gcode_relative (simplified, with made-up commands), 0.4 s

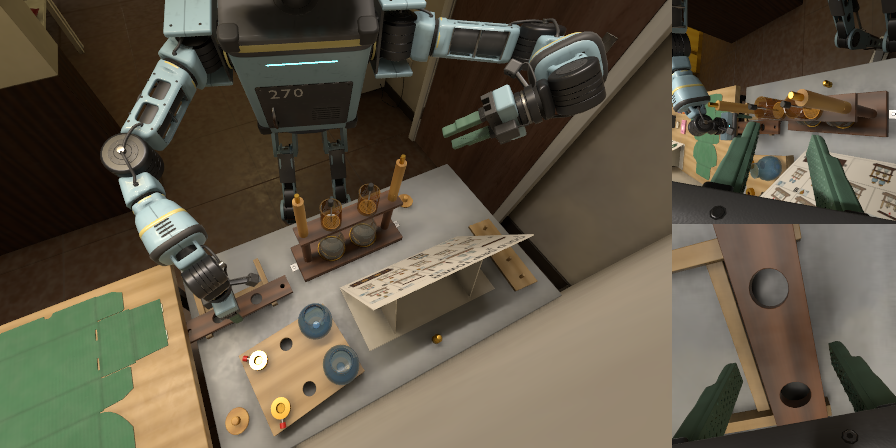R 596 -245 780, 0 0 -100, 93 38 0, 76. L 407 302 1148, -18 -75 -64, -6 65 -75, 42. Base. Camera 866 4 1604, -51 6 -86, 11 99 0

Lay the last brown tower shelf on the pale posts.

T1 G91 G1 X1.3 Y0.1 Z-31.9
